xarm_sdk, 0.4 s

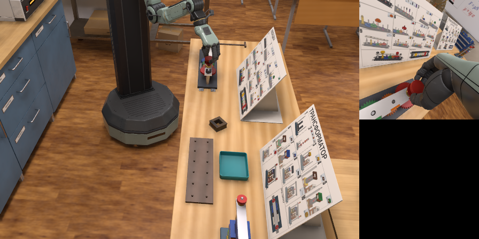R 679 143 134, -1 0 -100, 100 9 -1, 34, tips 20 29 148, 31 82 150, 8 83 150, -13 52 68. Base. Camera 1962 -674 1053, -67 34 -66, 44 90 2
arm.set_servo_cartesian([679.3, 142.7, 134.3, -179.7, 0.0, 95.4])
arm.set_gripper_position(253)
arm.move_thumb(19.6, 29.3, 148.4)
arm.move_index(31.0, 82.2, 149.6)
arm.move_middle(8.0, 83.2, 149.7)
arm.move_ring(-13.4, 52.2, 67.7)
base.move(0.0, 0.0, 0.0)

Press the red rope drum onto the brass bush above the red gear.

arm.set_servo_cartesian([678.5, 142.3, 126.6, -179.7, 0.0, 95.4])
arm.set_gripper_position(147)
arm.move_thumb(22.0, 55.6, 141.0)
arm.move_index(29.0, 68.4, 145.7)
arm.move_middle(7.6, 69.2, 144.7)
arm.move_ring(-13.4, 52.3, 67.7)
base.move(0.1, 0.0, 0.0)
